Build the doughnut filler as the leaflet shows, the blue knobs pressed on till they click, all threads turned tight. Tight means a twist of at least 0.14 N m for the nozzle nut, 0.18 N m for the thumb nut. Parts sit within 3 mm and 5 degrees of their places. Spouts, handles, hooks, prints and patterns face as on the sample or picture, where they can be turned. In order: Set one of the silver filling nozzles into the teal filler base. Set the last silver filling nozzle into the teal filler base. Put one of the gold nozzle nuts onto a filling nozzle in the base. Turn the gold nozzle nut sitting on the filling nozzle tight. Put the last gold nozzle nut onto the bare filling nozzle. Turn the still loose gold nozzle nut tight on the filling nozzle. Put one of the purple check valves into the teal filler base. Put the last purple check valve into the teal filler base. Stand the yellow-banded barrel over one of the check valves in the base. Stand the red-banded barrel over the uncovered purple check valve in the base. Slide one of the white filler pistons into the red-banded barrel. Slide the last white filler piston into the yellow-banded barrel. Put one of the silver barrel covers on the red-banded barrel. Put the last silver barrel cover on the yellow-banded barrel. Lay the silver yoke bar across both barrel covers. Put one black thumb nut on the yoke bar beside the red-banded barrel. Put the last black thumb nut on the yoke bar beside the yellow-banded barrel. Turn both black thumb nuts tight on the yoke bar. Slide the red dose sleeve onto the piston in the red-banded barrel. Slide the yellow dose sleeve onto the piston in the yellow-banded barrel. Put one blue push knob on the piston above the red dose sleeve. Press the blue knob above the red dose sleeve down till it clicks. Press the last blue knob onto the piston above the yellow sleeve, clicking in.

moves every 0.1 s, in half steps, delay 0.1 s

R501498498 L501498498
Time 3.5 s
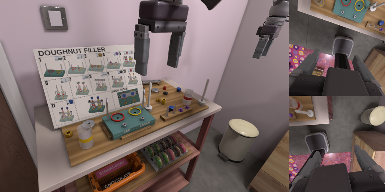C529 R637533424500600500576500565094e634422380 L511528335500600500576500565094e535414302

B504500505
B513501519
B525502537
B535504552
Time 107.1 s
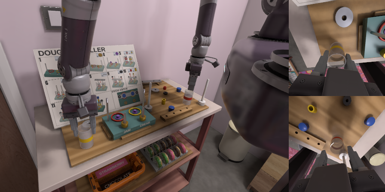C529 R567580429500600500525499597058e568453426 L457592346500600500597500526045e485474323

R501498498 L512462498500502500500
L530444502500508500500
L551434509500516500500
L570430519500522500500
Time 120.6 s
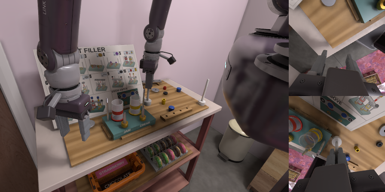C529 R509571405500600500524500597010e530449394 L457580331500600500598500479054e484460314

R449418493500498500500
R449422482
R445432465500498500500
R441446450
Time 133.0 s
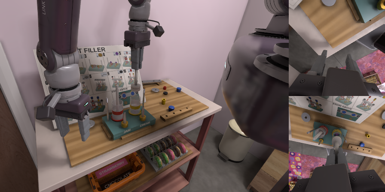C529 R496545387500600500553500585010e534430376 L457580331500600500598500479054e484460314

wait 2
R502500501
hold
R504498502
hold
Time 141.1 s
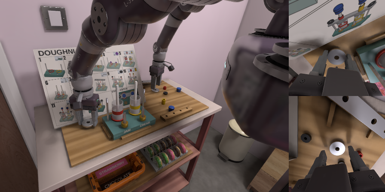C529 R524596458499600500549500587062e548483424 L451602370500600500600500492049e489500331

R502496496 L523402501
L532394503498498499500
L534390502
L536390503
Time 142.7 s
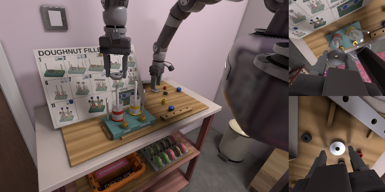C529 R524596458499600500549500587062e548483424 L480551376501600500600499497049e507445333

L502530496
L502528496
L501520498
L501518498
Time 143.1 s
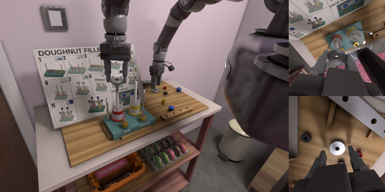C529 R524596458499600500549500587062e548482424 L480558376501600500600499497049e506450335

L502526496
L502540496
L502552496
L499554497
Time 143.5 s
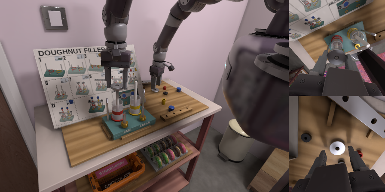C529 R524596458499600500549500587062e548482424 L480563376501600500600499497049e505454336

L499556497
L501552498
L502544494
L502532494
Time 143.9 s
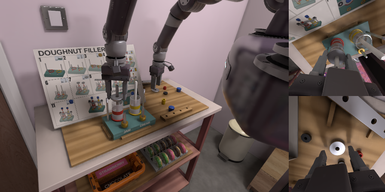C529 R524596458499600500549500587062e548482424 L480577376501600499600499497049e503465339

L502516496
hold
hold
hold
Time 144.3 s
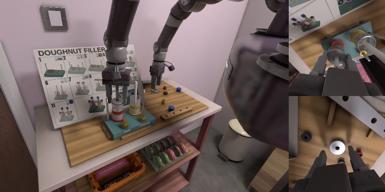C529 R524596457499600500549500587062e548483424 L480578376500600500600500497049e503466339

L502502496
L501498498500500500510
L501498498500500500508
hold
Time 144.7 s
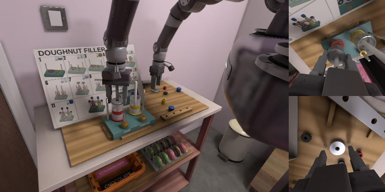C529 R524596458499600500549501587062e548483424 L480578376500600500600500497059e503466339

hold
R502500496 L502494496
R501510498503498499500 L502482496
R503522499 L500468496
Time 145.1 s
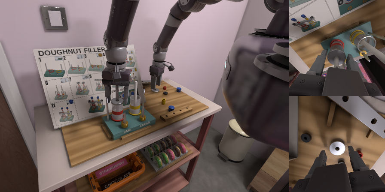C529 R524597458499600500549500587062e548484424 L480578376500600500600500497057e503465339

R501528498 L500450496
R501526498 L498440490
R501516498 L486448477
R501506498500500500479 L473468458
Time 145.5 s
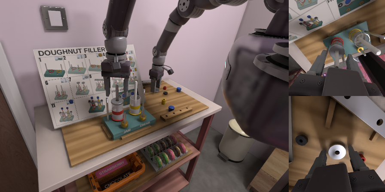C529 R524603458500600500548500588062e548489423 L479568375500600500600500497057e503456336

L456492442
L439510430
L430522424
L431528422499500502500
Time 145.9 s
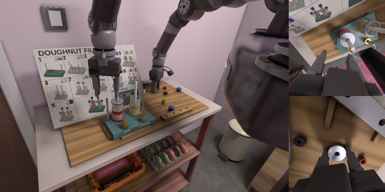C529 R524603458500600500548500588048e548490423 L469567363501600500600499497057e495455328

R501498498 L437530418
R501496498 L449530412
R501484498 L466528407
R501470494 L486528407
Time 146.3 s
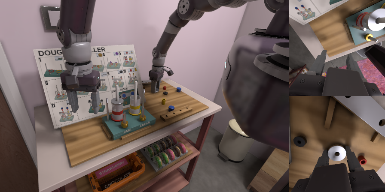C529 R524603458500600500548500588048e548489423 L457574345500600500600500497057e487458319

R494454480 L502522420
R484442461500498500500 L512518438
R476438439500496500500 L508508466
R470438424500496500500 L503502488
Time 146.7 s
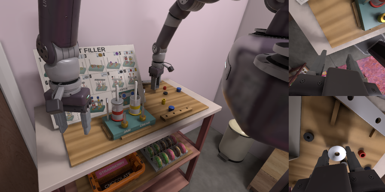C529 R522595454500600501548499588048e546480422 L457578332500600501600500497057e484458314

R467440416498496499500 L502500496
R465440415498496499500
R467440416498496499500
R466438413498494499500
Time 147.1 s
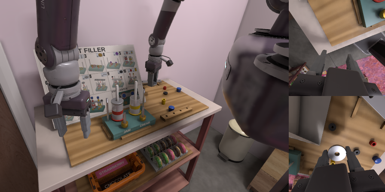C529 R516583438500600501545499589048e540464413 L457578330500600500600500497057e484458313

R468440414
R467442416498496499500
R465440415497494501500
R465440415497494501500
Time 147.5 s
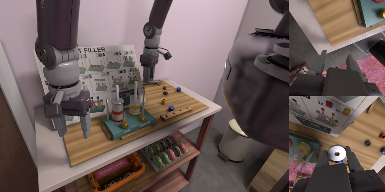C529 R509570420500600501543499590048e535451401 L457578330500600500600500497057e484458313

R467440416498496499500
R467442416498496499500
R467446416498496499500
R466452418500496500500
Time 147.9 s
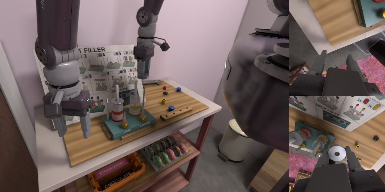C529 R502558403500600501539499592048e533440388 L457578330500600500600500497057e484458313

R471464431500496500500
R479474447497496501500
R489486471
hold
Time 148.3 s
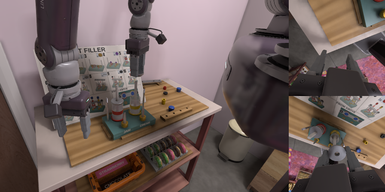C529 R496550387499600501536499593048e532434376 L457578330500600500600500497057e484458313

hold
hold
hold
hold
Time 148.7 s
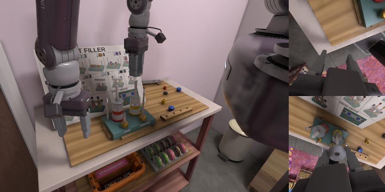C529 R495550387499600500536500593048e532434376 L457578330500600500600500497057e484458313

hold
R504498500
hold
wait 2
R502512501
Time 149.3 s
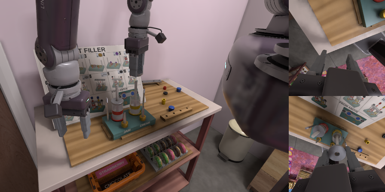C529 R496550387499600500536500593048e532434376 L457578330500600500600500497057e484458313

R501524503
R501528503
R502526501
R503520499
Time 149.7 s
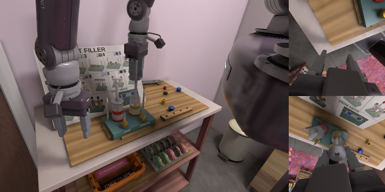C529 R495555388500600500536500593048e530437377 L457578330500600500600500497057e484458313

R503518499
R501528498
R500540500
R503548499
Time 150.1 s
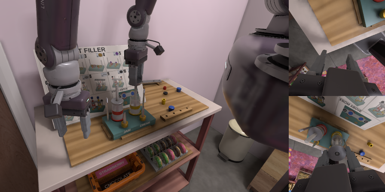C529 R495561388500600500536500593048e528441378 L457578330500600500600500497057e484458313

R504554502
R504556500
R503552499
R503542497
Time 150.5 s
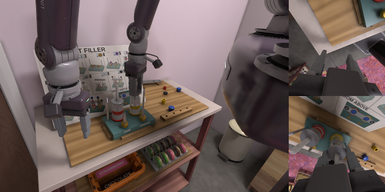C529 R496574388500600500536500593048e523453380 L457578330500600500600500497057e484458313

R504532500
R504516500
hold
R504508500501500498504
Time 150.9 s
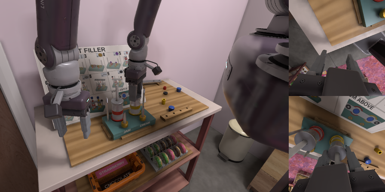C529 R495577388499600501536500593048e522456380 L457578330500600500600500497057e484458313

hold
hold
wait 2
R504504500
R504500500500500500510
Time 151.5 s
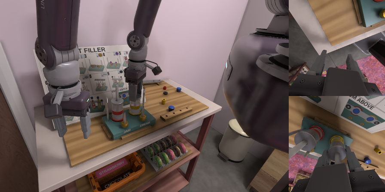C529 R495577388499600501536500593048e522456380 L457578330500600500600500497057e484458313

R504498502500500500509
R502492501
R503482499
R503468499
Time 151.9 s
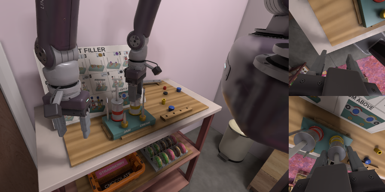C529 R496577388499600500536500593057e523455380 L457578330500600500600500497057e484458313

R502446501
R505428504
R509414510501498498500
R514410519501496498490
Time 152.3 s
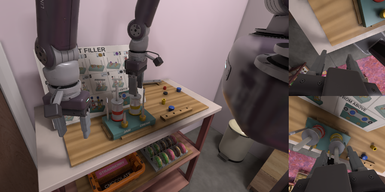C529 R496567388499600501536500593057e526447379 L457578330500600500600500497057e484458313

R522432536503492497500
R532464551505488498500
R541500570506484496500
R544524584508482497500
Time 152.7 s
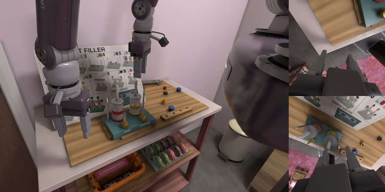C529 R500553395500600503531497595047e533436381 L457578330500600500600500497057e484458313

R544538595508480497500
R541542596510480498500
R538544597512480498500
R534544598512480498500
